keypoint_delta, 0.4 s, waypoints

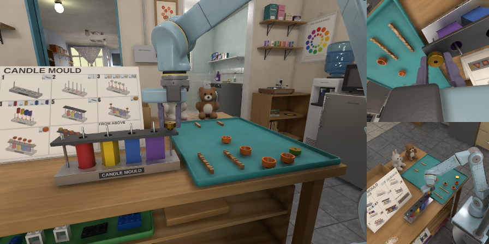R -20 116 436, 0 100 0, -100 0 3, 29. Base. Camera 232, 0 25 97, 100 1 0

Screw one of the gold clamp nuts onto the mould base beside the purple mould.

R494500489480500468522500533 B500499500
